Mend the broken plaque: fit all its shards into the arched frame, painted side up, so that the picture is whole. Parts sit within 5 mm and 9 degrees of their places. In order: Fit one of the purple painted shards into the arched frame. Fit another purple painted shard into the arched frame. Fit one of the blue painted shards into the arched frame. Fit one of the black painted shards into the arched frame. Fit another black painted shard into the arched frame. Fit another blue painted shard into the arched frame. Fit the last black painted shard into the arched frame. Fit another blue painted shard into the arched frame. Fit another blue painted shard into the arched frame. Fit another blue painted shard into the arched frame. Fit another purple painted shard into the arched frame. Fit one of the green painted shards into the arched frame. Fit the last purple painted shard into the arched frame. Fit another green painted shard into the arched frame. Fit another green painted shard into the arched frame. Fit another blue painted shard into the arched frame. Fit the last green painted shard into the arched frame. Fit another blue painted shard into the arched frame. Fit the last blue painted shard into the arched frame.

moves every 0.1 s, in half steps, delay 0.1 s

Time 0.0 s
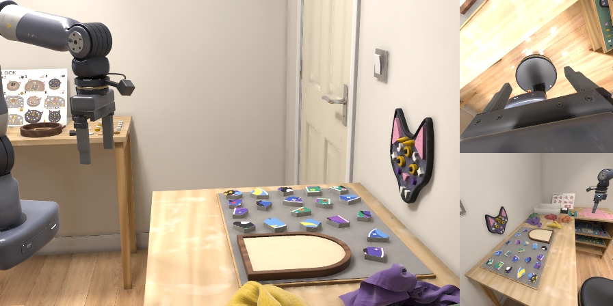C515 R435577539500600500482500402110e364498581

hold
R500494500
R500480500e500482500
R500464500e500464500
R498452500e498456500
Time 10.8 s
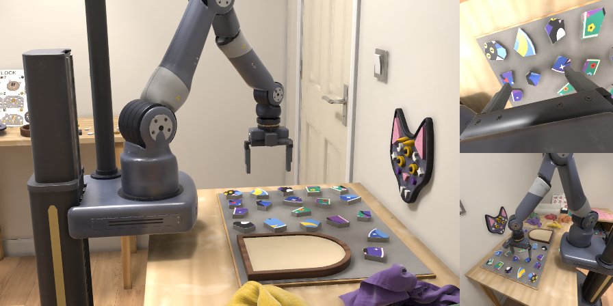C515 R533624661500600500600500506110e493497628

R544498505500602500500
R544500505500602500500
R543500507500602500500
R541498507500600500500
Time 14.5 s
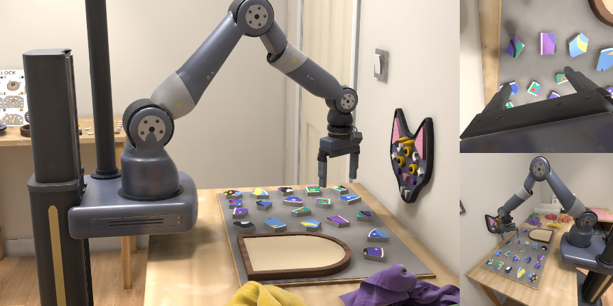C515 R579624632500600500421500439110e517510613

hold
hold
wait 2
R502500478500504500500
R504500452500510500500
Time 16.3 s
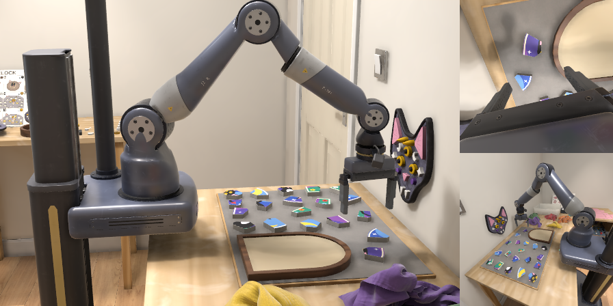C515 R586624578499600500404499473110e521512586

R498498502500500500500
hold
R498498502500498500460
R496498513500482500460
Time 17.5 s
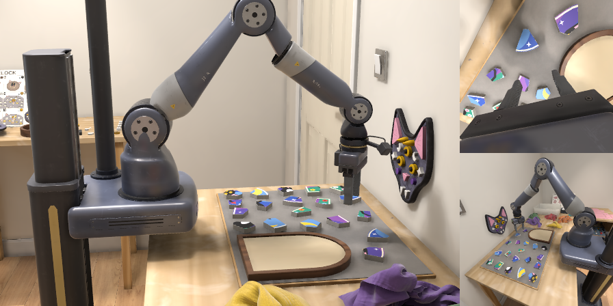C515 R580624599500600500466500406064e517508597

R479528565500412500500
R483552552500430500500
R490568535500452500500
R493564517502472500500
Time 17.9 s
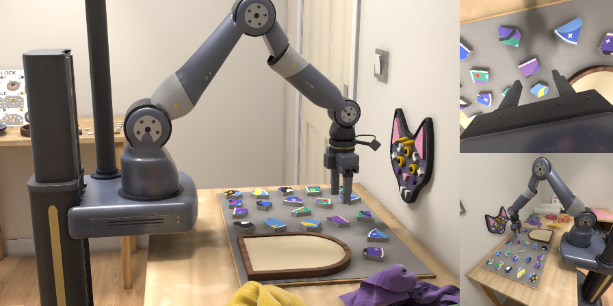C515 R576630613500600500527500404064e519510604

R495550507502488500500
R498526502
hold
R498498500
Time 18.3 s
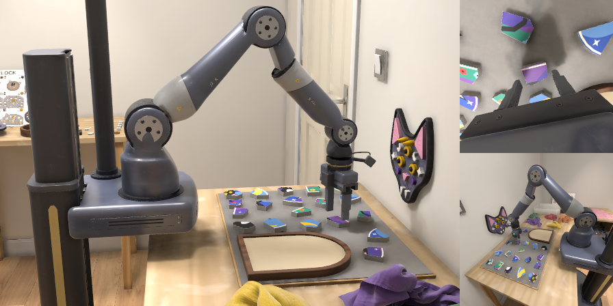C515 R575641616499600500540500408064e524516607

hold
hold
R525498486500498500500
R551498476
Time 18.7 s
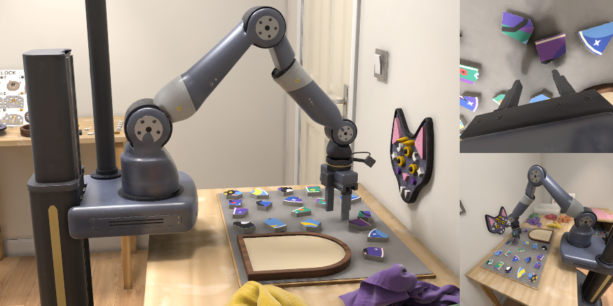C515 R575641616500600500539500408064e524516607

R564500472500498500500
R559500476
R535506484
R511512494
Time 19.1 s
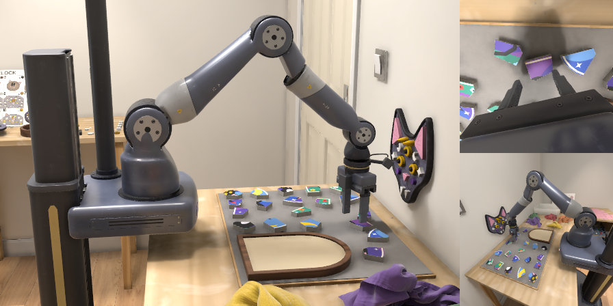C515 R588641611499600500541501409064e529522603

R498516498
R498518498
R498516500
R498510500
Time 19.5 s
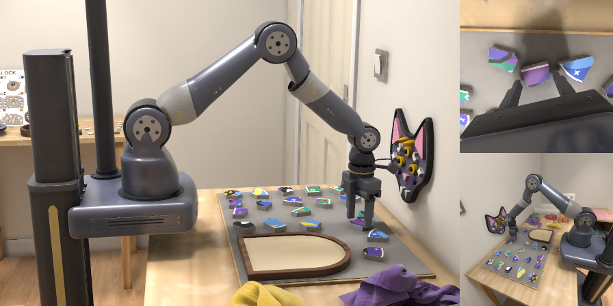C515 R589645610499600500541500409064e531525603

hold
hold
R498498500500500498483
hold
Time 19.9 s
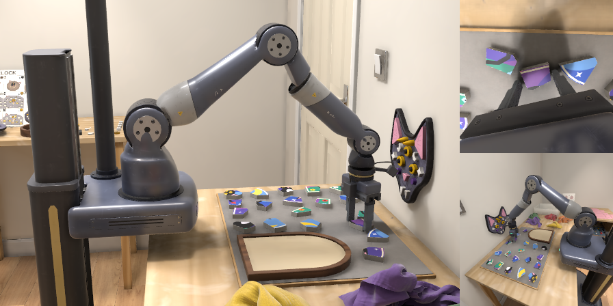C515 R589646610500600500541500409064e531526603

hold
hold
hold
hold
R498500498500500500495
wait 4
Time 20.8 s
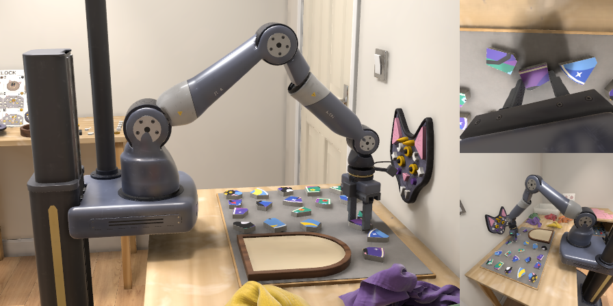C515 R589646610500600500541500409050e531526603

R498476500500498500500
R491454494500494500500
R461444479500476500500
R429448464500454500500
R407466452500440500500
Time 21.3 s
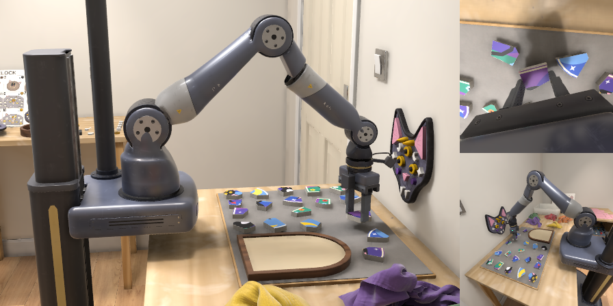C515 R586639608500600500548500412050e527519602

R396484446500432502500
R392494445500430502500
R390498445498428500500
R390500443498428500500
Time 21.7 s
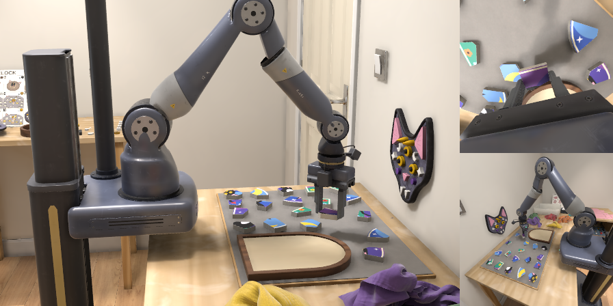C515 R565634597500600501583500445050e516506596

R394500445500430502500
R403504451500436502500
R418508458500444500500
R442514470500460500500
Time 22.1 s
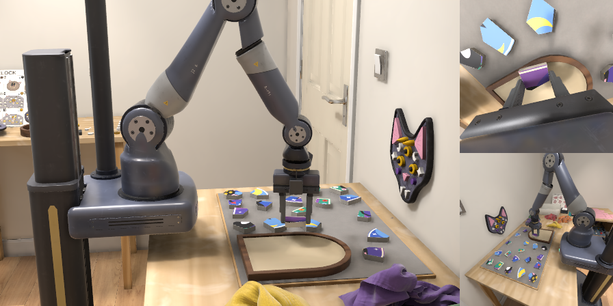C515 R542635586500600500600500493050e507499589

R465516482498476502500
R483510491498488502500
R494502497500496500500
hold
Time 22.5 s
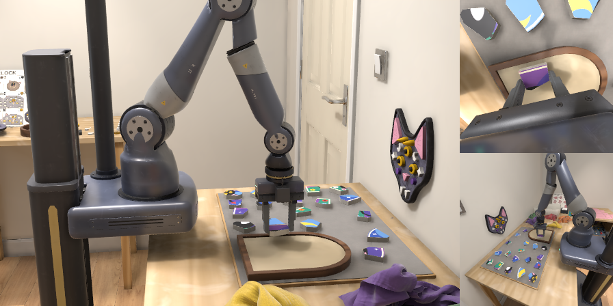C515 R533638581500600500599500514050e506499586

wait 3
R500500500
R500500502
hold
hold
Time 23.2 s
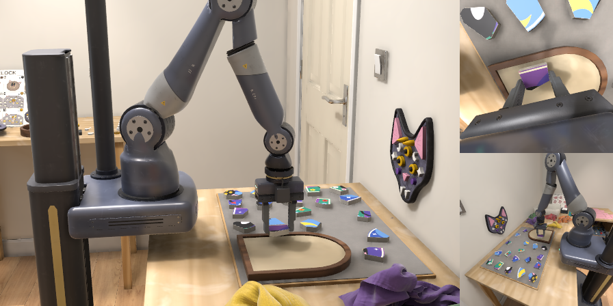C515 R534638581500600500599500514050e506499586

hold
R498504500
R498508500
R498512500
R500512500
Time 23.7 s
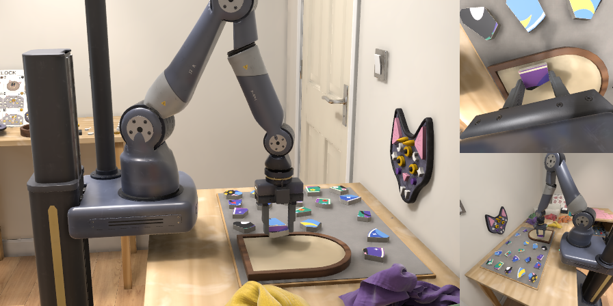C515 R533639581500600500599500514050e507500585

R500512498
R500508498
R498506498
R498506500
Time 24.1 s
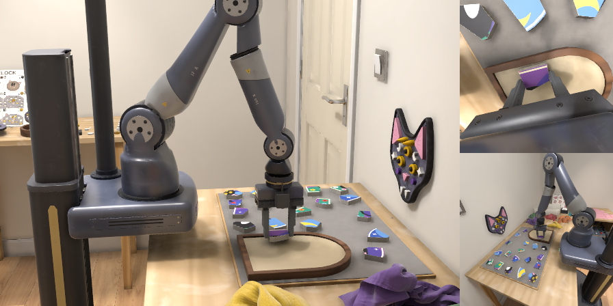C515 R534641581500600500599500514050e509502585

R498504502
R499502504
R499502504
R500502502
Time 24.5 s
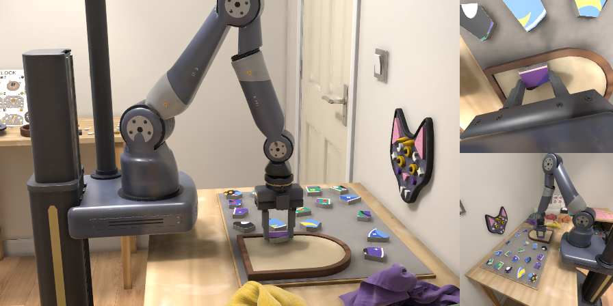C515 R533642581500600500599500514050e510502585

hold
R498500500
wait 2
R500500500500500500510
R500500500500500500506
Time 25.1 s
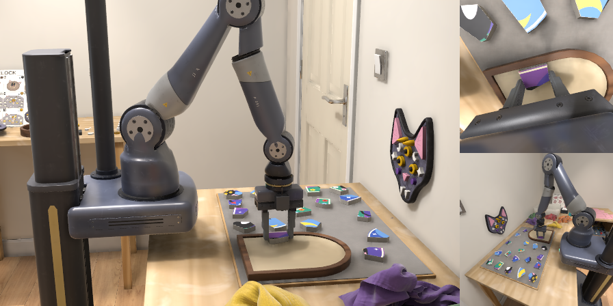C515 R533643582500600500599500514050e511503585

hold
hold
R503488496500502500500
R513470494500508500500
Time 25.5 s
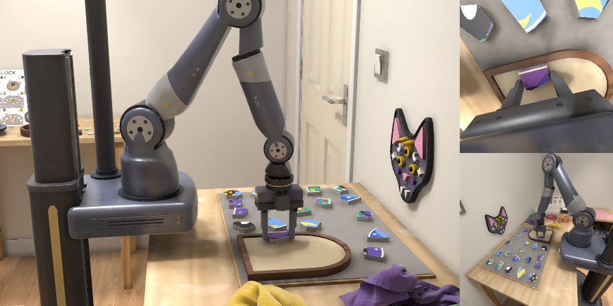C515 R533643582500600500599500514056e511503585

R541464485500524500500
R582470473500548500500
R608484464500564500516
R620494460500572500500
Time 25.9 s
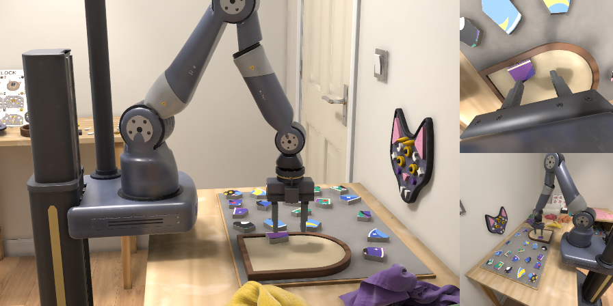C515 R543637579500600500600500495056e508501585

R622500460500572500500
R625500458500572498500
R616504461500570498500
R603512465500562500500
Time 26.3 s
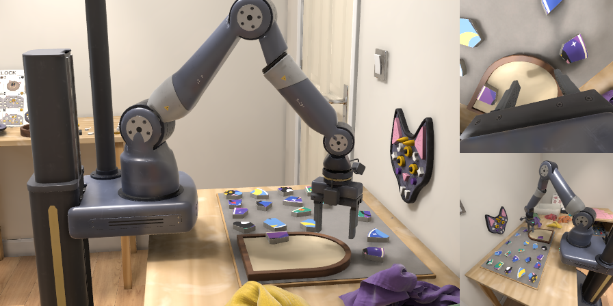C515 R570636570500600500583501445072e518511581

R582520473498548500500
R554524483498532498500
R528518491500516498500
R509508495500506498500
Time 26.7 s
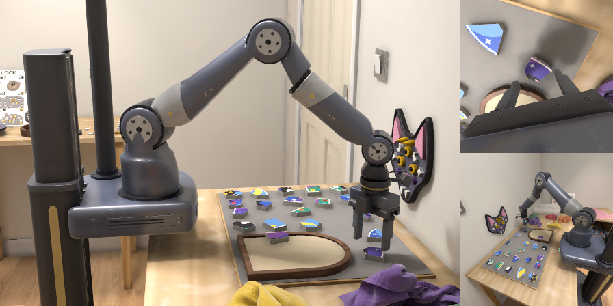C515 R587640564499600500558501418072e528523578

hold
hold
hold
hold
hold
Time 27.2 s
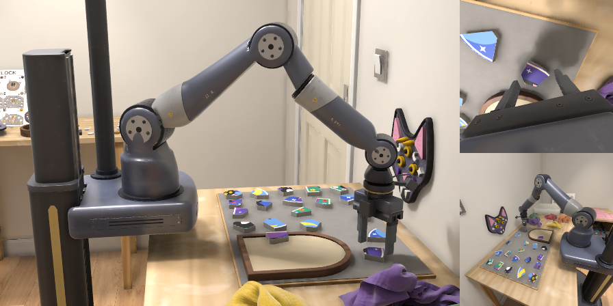C515 R589641564500600500555500417072e529524577

R498496500
hold
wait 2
R498506500
R498512502
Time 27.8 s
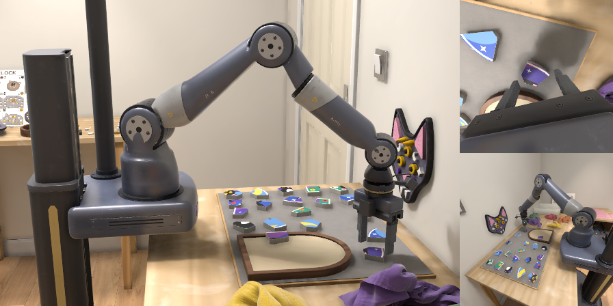C515 R589641564500600500555500417072e528524577

R498518500
R498518500
R498514500
R498510500
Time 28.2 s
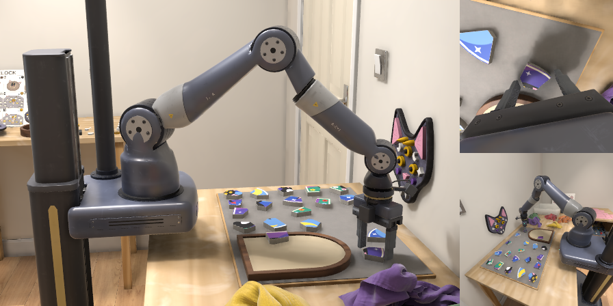C515 R589645564500600500555500417072e530526577

hold
R500500500
R500498500500500500483
hold
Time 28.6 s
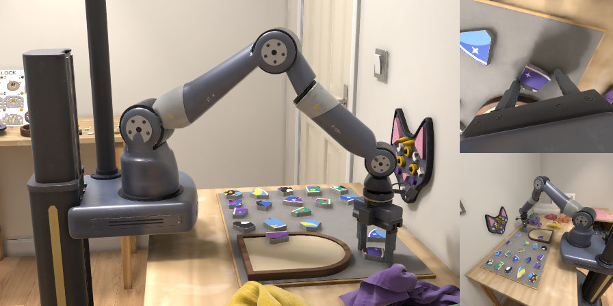C515 R589646564500600500555500417071e530527577

hold
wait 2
R498498502500500500495
hold
hold
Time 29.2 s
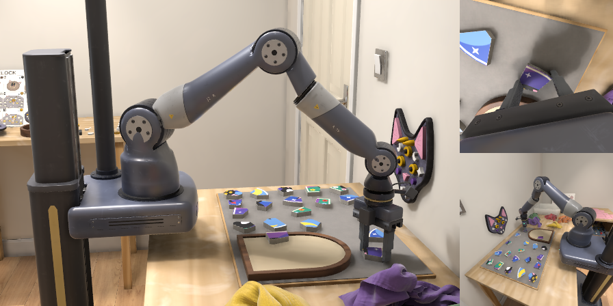C515 R589646564500600500555500417059e530527577

hold
R496474499500498500500
R489450502500490498500
R469442513500462498500
R447452525500432500500
